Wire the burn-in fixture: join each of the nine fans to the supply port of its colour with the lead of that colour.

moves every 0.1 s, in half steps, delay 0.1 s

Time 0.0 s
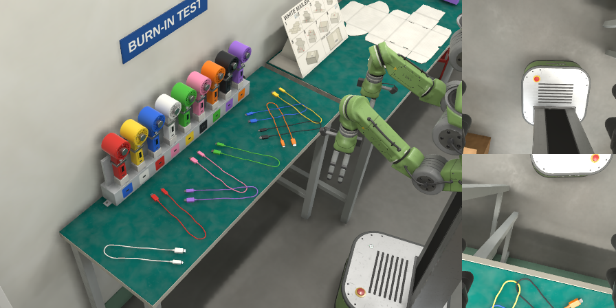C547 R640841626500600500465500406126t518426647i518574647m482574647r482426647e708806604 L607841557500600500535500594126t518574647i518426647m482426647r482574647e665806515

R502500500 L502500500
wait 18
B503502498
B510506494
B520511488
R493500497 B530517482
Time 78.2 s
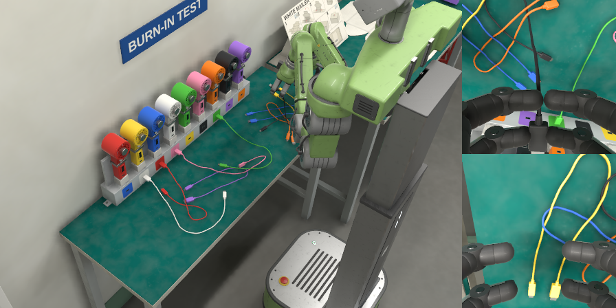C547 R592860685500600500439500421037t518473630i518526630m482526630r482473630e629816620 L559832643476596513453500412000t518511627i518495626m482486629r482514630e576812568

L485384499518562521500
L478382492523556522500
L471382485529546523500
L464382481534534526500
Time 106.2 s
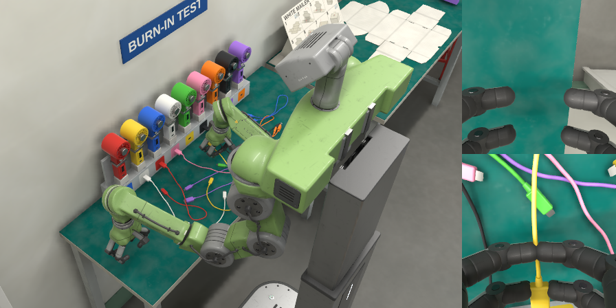C547 R497878602486598514427499431000t518493630i518504630m482514629r482486629e567830546 L435860478500600500439500421038t518527631i518473631m482473630r482527630e506822459

R465528527500478500500
R476510521
R488500511
hold
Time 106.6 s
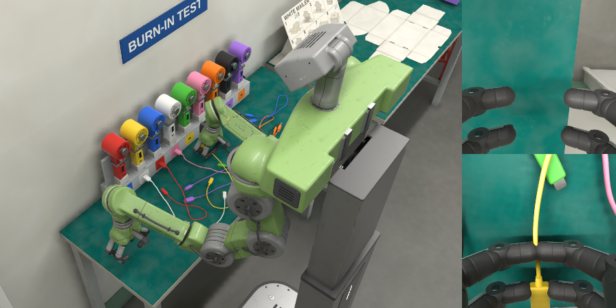C547 R491883607485598511437499422000t518493630i518504630m482514629r482486629e560828552 L435860478500600500439500421038t518527631i518473631m482473630r482527630e506822459

hold
hold
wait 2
R500498500
hold
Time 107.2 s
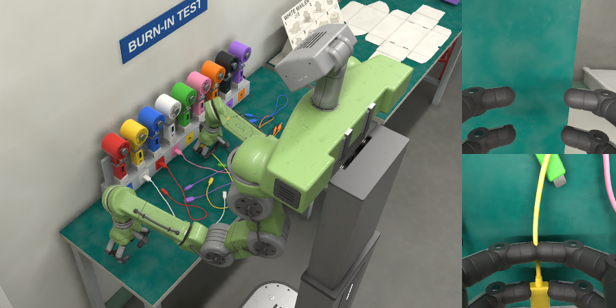C547 R490883607485598511437499422000t518493630i518504630m482514629r482486629e560828552 L435860478500600500439500421038t518527631i518473631m482473630r482527630e506822459

hold
hold
Rt500512492i500482487m500482490r500518490
Rt500519485i500473476m500473480r500527480
Rt500521482i500470471m500470476r500530476
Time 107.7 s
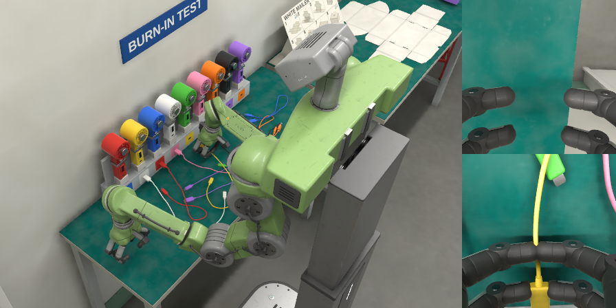C547 R490883607485598511437499422000t518494630i518504630m482513629r482487629e560828552 L435860478500600500439500421038t518527631i518473631m482473630r482527630e506822459

hold
Rt500520483m500470477r500530477
Ri500470472
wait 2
R488500511
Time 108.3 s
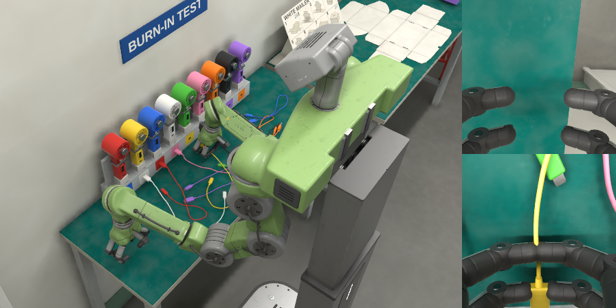C547 R490883607485598511437499422000t519494629i518504629m482513628r482487628e560828552 L435860478500600500439500421038t518527631i518473631m482473630r482527630e506822459

R474500521
R470500526
R472500524
R479498516
